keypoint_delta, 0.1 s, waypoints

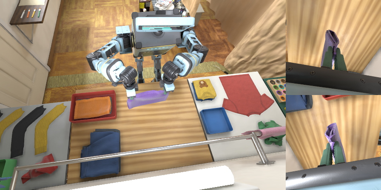R -55 778 362, 3 99 -12, -18 12 98, 7. L 161 780 401, 1 99 -11, 19 -11 -98, 7. Base. Camera 1835, 2 90 43, 100 -2 0

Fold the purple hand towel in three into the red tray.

R500500500499501505501500496 L500500500500501505502500496 B501480500
